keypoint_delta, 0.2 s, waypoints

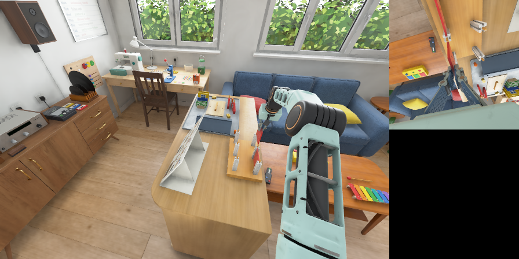R 395 575 718, 8 94 34, -98 1 22, 5. Base. Camera 811, 0 63 77, 100 0 0

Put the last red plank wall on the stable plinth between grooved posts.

R500505500496500501505500499 B500500500
